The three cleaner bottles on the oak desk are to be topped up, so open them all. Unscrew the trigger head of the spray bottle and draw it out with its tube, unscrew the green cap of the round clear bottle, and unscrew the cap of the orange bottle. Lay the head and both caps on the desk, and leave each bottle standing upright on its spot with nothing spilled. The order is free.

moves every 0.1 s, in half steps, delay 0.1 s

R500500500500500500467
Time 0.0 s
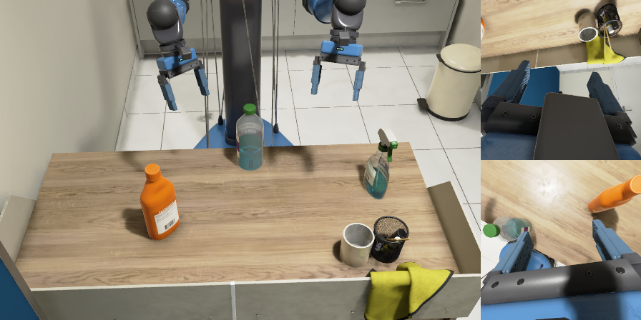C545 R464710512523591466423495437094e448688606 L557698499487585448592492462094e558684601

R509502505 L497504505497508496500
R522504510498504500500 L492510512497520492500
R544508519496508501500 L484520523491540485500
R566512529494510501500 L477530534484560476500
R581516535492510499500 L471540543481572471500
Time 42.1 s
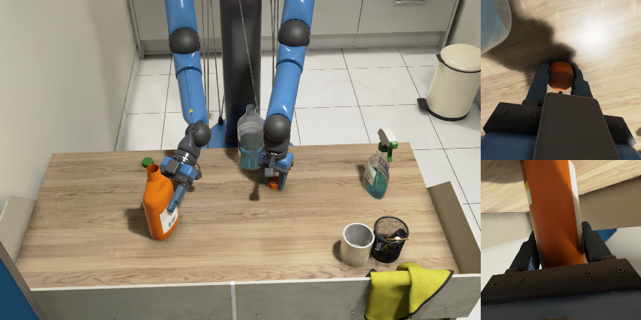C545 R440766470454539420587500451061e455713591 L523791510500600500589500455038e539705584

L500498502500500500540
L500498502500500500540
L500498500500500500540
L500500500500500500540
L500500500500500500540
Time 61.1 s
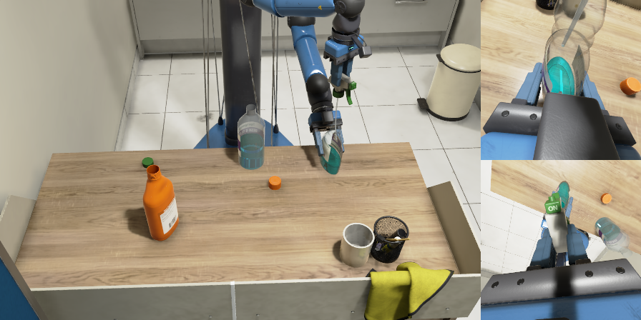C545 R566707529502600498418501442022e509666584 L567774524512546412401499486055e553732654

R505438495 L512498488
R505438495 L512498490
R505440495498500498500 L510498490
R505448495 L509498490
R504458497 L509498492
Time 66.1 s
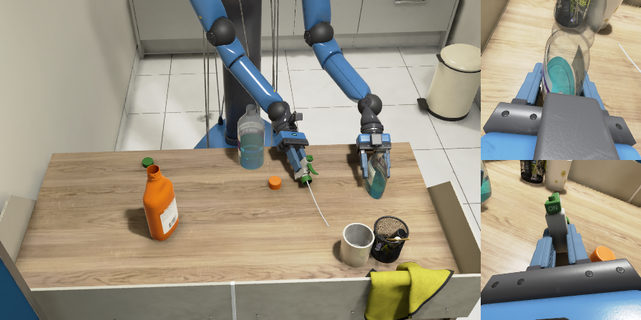C545 R544781515526523406416458466022e483718612 L598779504499547411400501502055e565729624

R500498500500500500540
R500498500500500500540
R500500502500500500540
R500500502500500500534
hold
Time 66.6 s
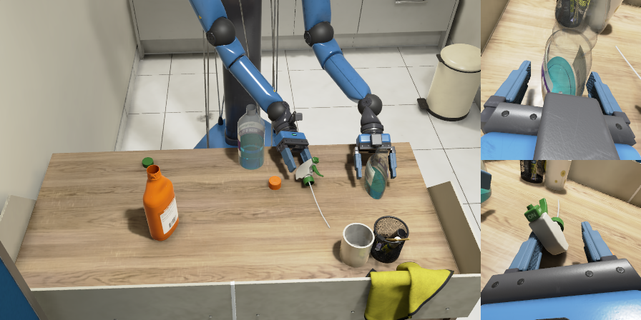C545 R544781515526523406416458466062e483718612 L598779504499546411400501502094e565729624

hold
hold
hold
R499498504 L499498508
R496496511 L497496521
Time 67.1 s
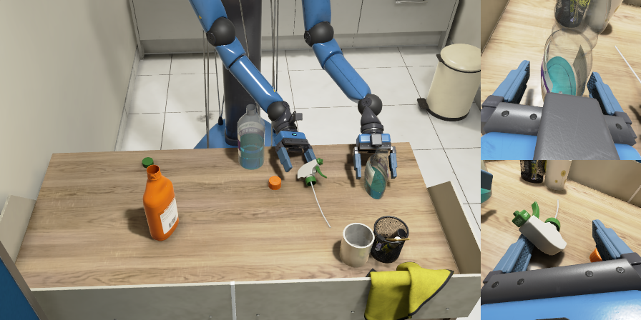C545 R544781515526523406416458466094e483718613 L598779504499546411400501502094e565729624

R492494524 L499492541
R490490536 L498486561
R487486543 L498480573
R486480547 L497476580
R487466543 L496472582500502500500
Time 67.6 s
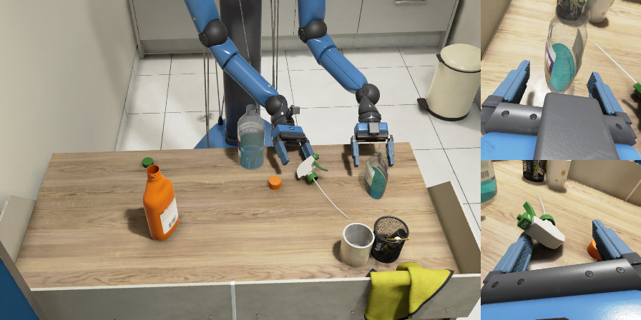C545 R542779524526523406416459466094e472726625 L598776519499547412400501502094e558732640

R490448536500502500500 L490470583
R490426526502508500500 L487470577500500500500
R491410516504516501500 L489472565
R493402509512518502500 L491480544
R494404503521516505500 L496490523
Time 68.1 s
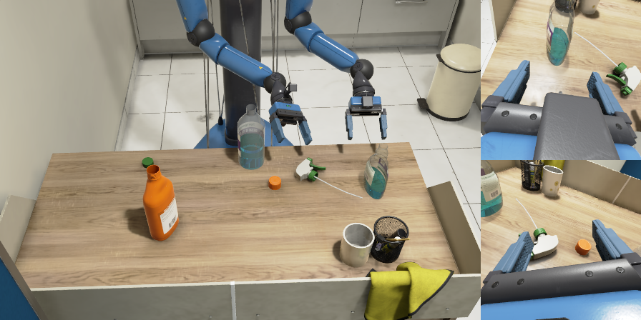C545 R539763532520525405414459471094e464730633 L596768538499547412400501502094e549732654

R500408500528508507500
R502412502532496507500 L500500500
R503422504529486505500
R505436503523480504500
R503458504515484504500
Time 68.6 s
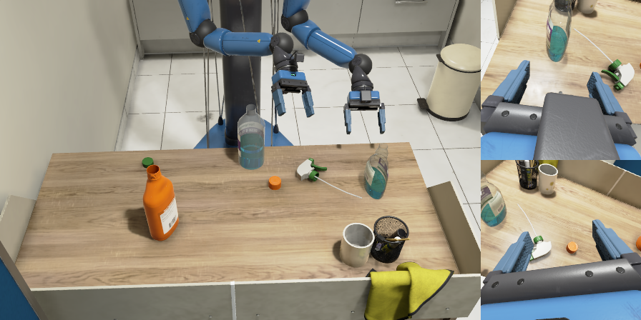C545 R539738533516549414415463462094e467729630 L595767541498547412400501502094e547732656

R502478502507492503500
R502492500502496502500
hold
hold
hold
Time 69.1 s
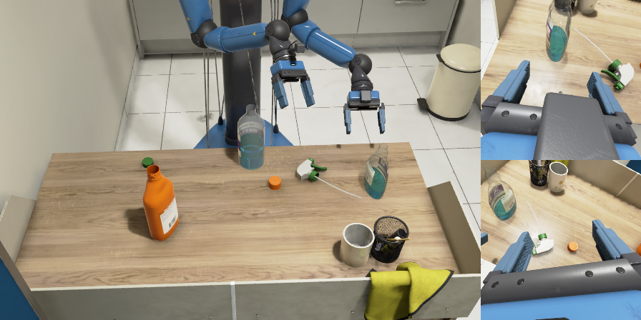C545 R540732533522556420419464453094e468728627 L595767541498547412400501502094e547732656

hold
hold
hold
hold
hold
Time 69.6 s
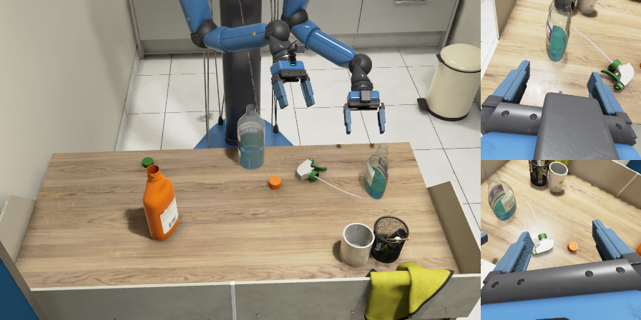C545 R539732533522556420419464453094e468728627 L595767541498547412400501502094e547732656

hold
hold
hold
hold
hold
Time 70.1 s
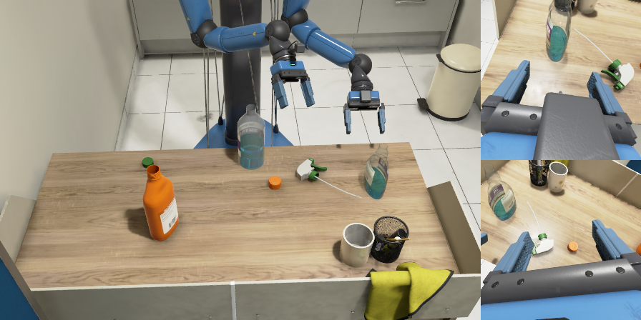C545 R539732533522556420419464453094e468728627 L595767541498547412400501502094e547732656

hold
hold
hold
hold
hold
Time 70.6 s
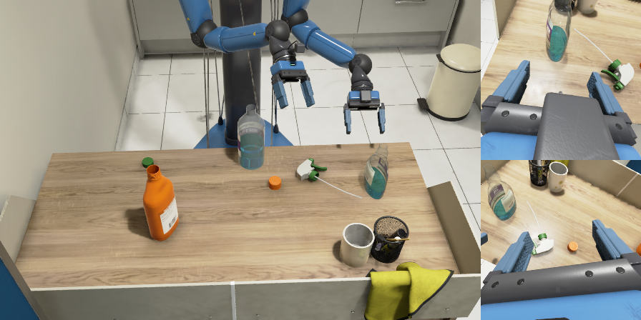C545 R539732533522556420419464453094e468728627 L595767541498547412400501502094e547732656

done
